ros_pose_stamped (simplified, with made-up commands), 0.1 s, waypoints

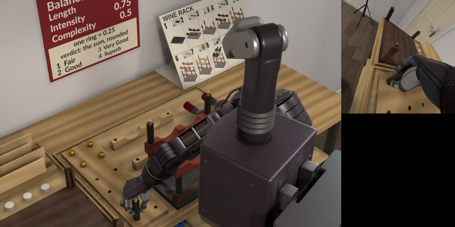R 436 -84 64, 0 -1 -100, 67 75 -1, 13, tips 13 25 104, 20 50 105, 5 53 105, -9 34 53, -18 33 48. Base. Camera -299 670 1209, 50 -62 -61, -78 -62 -1
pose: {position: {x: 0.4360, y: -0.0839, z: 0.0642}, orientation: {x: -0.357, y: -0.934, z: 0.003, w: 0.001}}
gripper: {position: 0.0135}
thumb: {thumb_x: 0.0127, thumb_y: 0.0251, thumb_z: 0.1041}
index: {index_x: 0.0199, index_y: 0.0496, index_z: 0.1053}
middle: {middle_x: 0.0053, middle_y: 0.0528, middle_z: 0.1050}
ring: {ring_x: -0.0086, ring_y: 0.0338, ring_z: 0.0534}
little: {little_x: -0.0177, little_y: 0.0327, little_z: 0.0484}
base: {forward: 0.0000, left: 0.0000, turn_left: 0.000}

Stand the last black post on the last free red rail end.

pose: {position: {x: 0.4360, y: -0.0841, z: 0.0713}, orientation: {x: -0.357, y: -0.934, z: -0.003, w: 0.002}}
gripper: {position: 0.0009}
thumb: {thumb_x: 0.0144, thumb_y: 0.0394, thumb_z: 0.0993}
index: {index_x: 0.0190, index_y: 0.0415, index_z: 0.1023}
middle: {middle_x: 0.0051, middle_y: 0.0457, middle_z: 0.1019}
ring: {ring_x: -0.0087, ring_y: 0.0338, ring_z: 0.0518}
little: {little_x: -0.0168, little_y: 0.0327, little_z: 0.0467}
base: {forward: 0.0002, left: -0.0001, turn_left: 0.000}
